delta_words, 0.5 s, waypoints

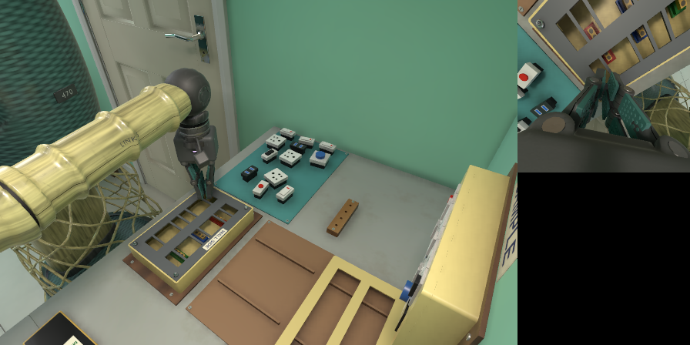R -142 482 535, 0 100 -3, -100 0 -1, 7. Camera 1321, -2 64 77, 100 4 0

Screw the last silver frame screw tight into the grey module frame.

R right 7 up 2 away 2 ccw 24 open 15
